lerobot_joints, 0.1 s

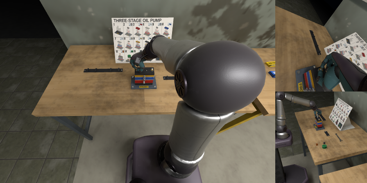R joints -39 13 -33 104 45 42 -66, 505 168 120, 0 0 -100, 68 73 0, 2, tips 19 35 106, 18 58 108, 7 45 69, -10 42 62, -22 40 56. Torso joints 569. Camera 14 156 594, 57 1 -82, 2 -100 0
{"j1.pos": -39.5, "j2.pos": 12.9, "j3.pos": -32.6, "j4.pos": 104.2, "j5.pos": 45.3, "j6.pos": 42.4, "j7.pos": -66.3, "grip.pos": 2, "thumb_x.pos": 19.3, "thumb_y.pos": 34.8, "thumb_z.pos": 106.3, "index_x.pos": 18.3, "index_y.pos": 58.0, "index_z.pos": 108.0, "middle_x.pos": 6.5, "middle_y.pos": 44.8, "middle_z.pos": 68.8, "ring_x.pos": -9.7, "ring_y.pos": 42.2, "ring_z.pos": 61.5, "little_x.pos": -21.6, "little_y.pos": 40.3, "little_z.pos": 55.6, "t1.pos": 568.7}

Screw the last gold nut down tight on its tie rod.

{"j1.pos": -39.5, "j2.pos": 12.9, "j3.pos": -32.6, "j4.pos": 104.3, "j5.pos": 45.3, "j6.pos": 42.3, "j7.pos": -66.2, "grip.pos": 6, "thumb_x.pos": 19.7, "thumb_y.pos": 32.2, "thumb_z.pos": 105.3, "index_x.pos": 17.6, "index_y.pos": 62.0, "index_z.pos": 107.0, "middle_x.pos": 6.5, "middle_y.pos": 44.8, "middle_z.pos": 68.0, "ring_x.pos": -9.8, "ring_y.pos": 42.1, "ring_z.pos": 60.9, "little_x.pos": -21.2, "little_y.pos": 40.4, "little_z.pos": 55.1, "t1.pos": 568.7}
